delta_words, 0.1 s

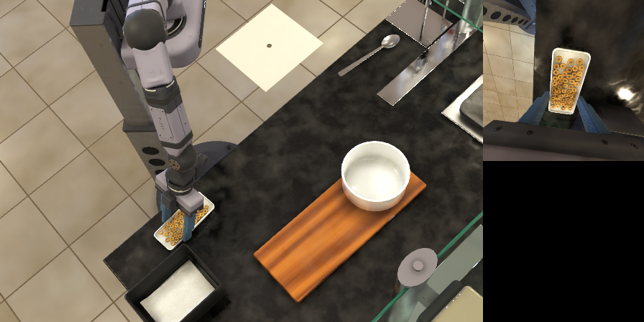R -370 1509 593, -25 93 -27, 72 -1 -69, 69. Camera 1548, -12 88 45, 99 13 0

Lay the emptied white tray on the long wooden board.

R right 8 up 36 away 3 tipaway 0 close 10
